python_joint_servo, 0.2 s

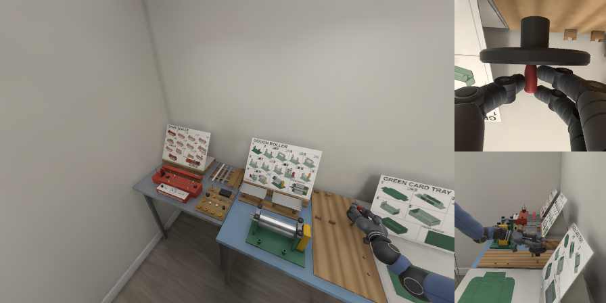R joints 72 60 -122 105 43 -40 -14, 880 -404 122, 97 2 -24, -2 100 1, 11, tips 0 -17 176, 15 17 178, -15 16 178. Torso joints 795. Base. Camera 137 28 830, 75 35 -56, 42 -91 -1
arm.servo_j([1.260, 1.051, -2.125, 1.830, 0.752, -0.696, -0.241])
arm.gripper.move(0.011)
arm.move_thumb(0.000, -0.017, 0.176)
arm.move_index(0.015, 0.017, 0.178)
arm.move_middle(-0.015, 0.016, 0.178)
torso.move(0.795)
base.move(0.000, 0.000, 0.000)

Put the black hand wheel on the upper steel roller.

arm.servo_j([1.287, 1.081, -2.105, 1.877, 0.712, -0.705, -0.256])
arm.gripper.move(0.000)
arm.move_thumb(0.000, 0.004, 0.167)
arm.move_index(0.015, 0.000, 0.171)
arm.move_middle(-0.015, -0.001, 0.171)
